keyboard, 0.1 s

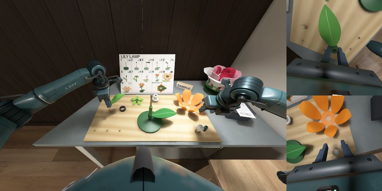R 313 371 302, 4 93 37, 100 0 -10, 42. L -195 394 370, 0 100 1, 25 1 -97, 21. Base. Head 0 42. Camera 514, 0 67 74, 100 0 0

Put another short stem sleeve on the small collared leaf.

R> d4 f6 s5 k1 e10 L> d13 r8 s4 q11 x4
